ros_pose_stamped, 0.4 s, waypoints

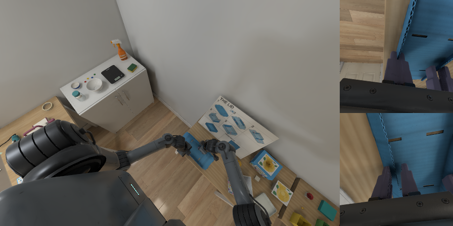R 450 -49 32, 1 14 -99, -100 1 -1, 22. L 345 -9 31, 10 -43 -90, 99 -2 11, 2. Base. Camera 202 42 936, 29 28 -92, 71 -71 0
right_pose: {position: {x: 0.4498, y: -0.0492, z: 0.0316}, orientation: {x: -0.704, y: 0.707, z: 0.046, w: 0.054}}
right_gripper: {position: 0.0216}
left_pose: {position: {x: 0.3453, y: -0.0086, z: 0.0315}, orientation: {x: 0.704, y: 0.673, z: -0.118, w: 0.194}}
left_gripper: {position: 0.0020}
base: {forward: 0.0000, left: 0.0000, turn_left: 0.000}

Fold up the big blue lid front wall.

right_pose: {position: {x: 0.4639, y: -0.0616, z: 0.0560}, orientation: {x: -0.704, y: 0.707, z: 0.049, w: 0.051}}
right_gripper: {position: 0.0000}
left_pose: {position: {x: 0.3451, y: -0.0083, z: 0.0281}, orientation: {x: 0.700, y: 0.677, z: -0.109, w: 0.199}}
left_gripper: {position: 0.0002}
base: {forward: 0.0000, left: -0.0003, turn_left: 0.000}
